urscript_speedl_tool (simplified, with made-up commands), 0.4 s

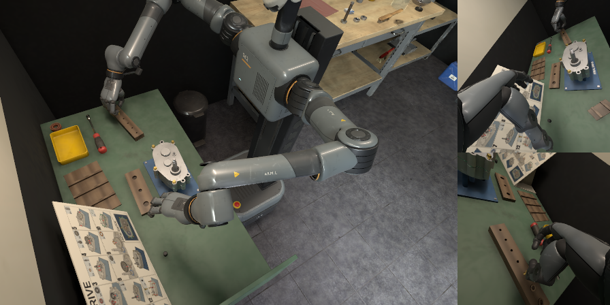R -382 904 818, 0 100 0, -31 0 -95, 10, tips 17 28 107, 26 65 109, 6 44 75, -13 40 67. L -60 737 292, 0 100 0, 91 0 -40, 96, tips 17 22 117, 30 -115 118, 6 -116 119, -19 -116 116. Base. Camera 1807, 8 82 57, 99 -10 0

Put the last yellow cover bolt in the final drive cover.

right: speedl(in_tool([-0.052, -0.033, 0.034, 0.02, 0.00, 0.12]), a=5)
right: rq_move(229)
right: set_thumb([0.000, 0.000, 0.000])
right: set_index([0.000, 0.000, 0.000])
right: set_middle([0.000, 0.000, 0.000])
right: set_ring([0.000, 0.000, 0.000])
left: speedl(in_tool([0.000, 0.000, 0.000, 0.00, 0.00, 0.00]), a=5)
left: rq_move(0)
left: set_thumb([0.000, 0.000, 0.000])
left: set_index([0.000, 0.000, 0.000])
left: set_middle([0.000, 0.000, 0.000])
left: set_ring([0.000, 0.000, 0.000])
set_base([0.000, 0.000, 0.000])
